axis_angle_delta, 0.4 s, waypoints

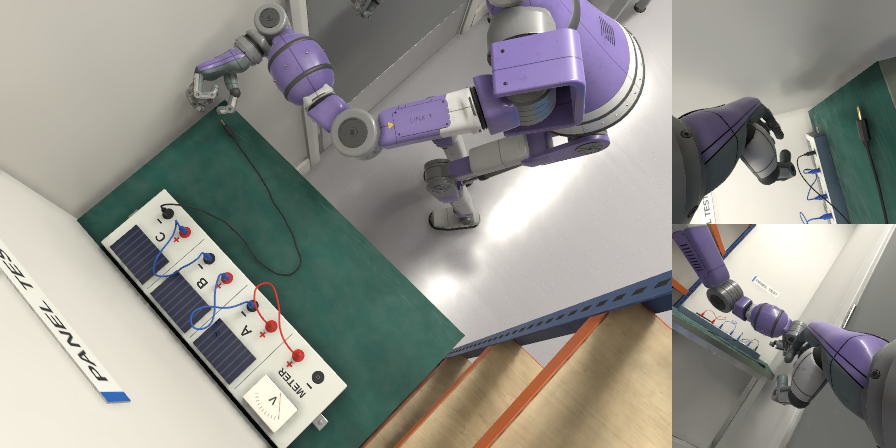R 381 -125 52, 55 61 -57, 38 42 82, 11, tips 18 29 106, 18 66 108, 6 44 74, -10 40 66. L 685 167 116, 13 92 -36, -99 9 -13, 10, tips 17 -29 106, 18 -65 108, 7 -43 74, -10 -40 66. Base. Camera 408 704 1123, 1 -29 -96, -100 -2 -1

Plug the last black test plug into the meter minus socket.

right position: 0.0 0.0 0.0; gripper: 1.1; thumb: 0.0 0.0 0.0; index: 0.0 0.0 0.0; middle: 0.0 0.0 0.0; ring: 0.0 0.0 0.0
left position: 1.1 3.1 -0.5; rotation: -0.95 -0.21 0.23 24.2; gripper: 1.1; thumb: 0.0 0.0 0.0; index: 0.0 0.0 0.0; middle: 0.0 0.0 0.0; ring: 0.0 0.0 0.0
base: 0.0 0.0 0.0
